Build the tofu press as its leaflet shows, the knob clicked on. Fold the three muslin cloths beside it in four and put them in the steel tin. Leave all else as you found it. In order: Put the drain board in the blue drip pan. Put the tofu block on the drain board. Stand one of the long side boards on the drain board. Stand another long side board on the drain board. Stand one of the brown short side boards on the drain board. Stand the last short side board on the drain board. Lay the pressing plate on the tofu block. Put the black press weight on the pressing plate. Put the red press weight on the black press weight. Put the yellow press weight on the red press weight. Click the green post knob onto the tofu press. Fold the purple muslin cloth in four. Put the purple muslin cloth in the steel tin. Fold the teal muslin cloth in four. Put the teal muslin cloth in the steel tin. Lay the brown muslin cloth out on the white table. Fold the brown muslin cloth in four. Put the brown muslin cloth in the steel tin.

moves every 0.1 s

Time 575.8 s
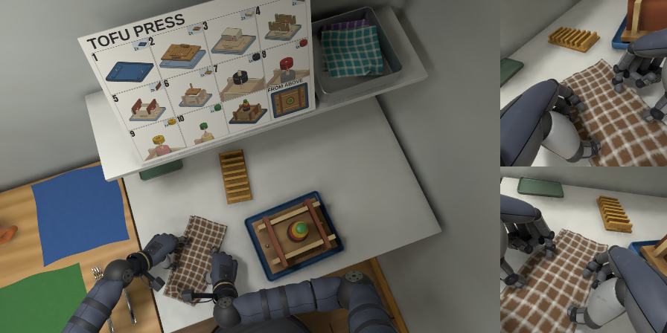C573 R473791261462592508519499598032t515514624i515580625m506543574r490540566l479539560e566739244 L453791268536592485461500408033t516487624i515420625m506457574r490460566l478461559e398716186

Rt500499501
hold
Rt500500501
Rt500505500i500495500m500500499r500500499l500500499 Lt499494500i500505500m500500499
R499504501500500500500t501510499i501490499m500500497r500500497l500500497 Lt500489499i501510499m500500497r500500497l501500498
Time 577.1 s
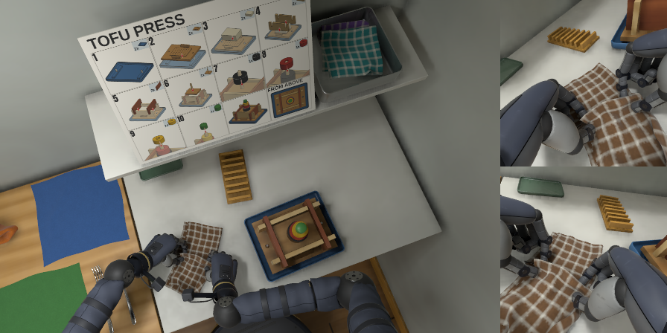C573 R473792261461592508519499598004t517533622i516561624m506543567r490540560l479540554e566739244 L453792268536592485461501408002t518465622i517440623m506457568r490460560l479461555e399716186

Rt499487502i499513502m500498504r500500504 Lt497515502i498486502m500502504r500499505
Rt498487501i499512501m500499504 Lt497515502i498486502m500501504l500500503
Rt498489501i499510501m500500502r500500502l500500502 Lt497514502i499487502r500499503l500500502
Rt498491501i499508500m500502503r500500502 Lt497512501i499489501r500500502l500500502
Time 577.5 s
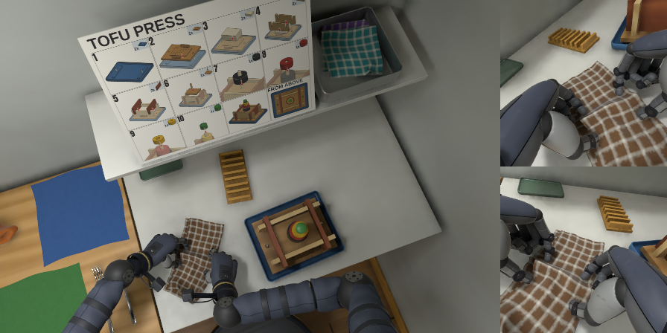C573 R473791261461592508519499598022t516521624i515574625m507542572r490540564l479540558e566739244 L453791268536592486461501408020t517478624i515428625m507458572r490459565l479461558e398716186

Rt498493501r500500502l500500502 Lt497510501i499491501m499498502
Rt498494501i499504500r500500502 Lt496508501i499493500
Rt497494500i499501500
Rt498502500i500497500 Lm500500501
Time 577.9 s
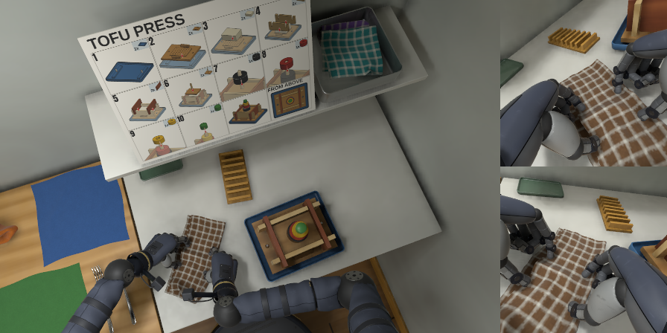C573 R473791261461592508519500598027t516519624i515578625m507544574r490540566l478540559e566739244 L453791268536592485461501408029t517482625i515421625m506456574r490460566l478461559e398716186

Rt499508499i501492499m500500498r500500498l501500498 Lt497498500i500504500
Rt500514498i502488498m500500497r500500497 Lt498490499i501511499m500500498r500500498l501500498
Rt500514497i501489498m500500497l501500497 Lt499483497i502519497m500500497r500500497
Rt499510498m500500497r500500497 Lt500476494i503523495m500500497l501500497
